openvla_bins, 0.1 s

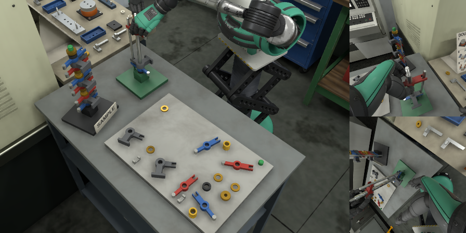R -133 -449 1444, 51 76 -41, -41 63 65, 96, tips 15 -12 123, 21 106 124, 4 106 125, -13 107 122, -28 104 102. L -143 -329 1308, -33 29 90, 71 -55 44, 14, tips 15 -26 124, 15 -66 125, 7 -45 63, -10 -42 56, -22 -41 51. Base. Camera 1079, -1 -63 -77

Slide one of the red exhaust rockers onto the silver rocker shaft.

128 128 128 128 128 128 255 128 128 128 128 128 128 128 128 128 128 128 128 128 128 128 128 137 139 128 128 128 1 128 128 128 128 128 128 128 128 128 128 128 128 128 128 128 128 128 128
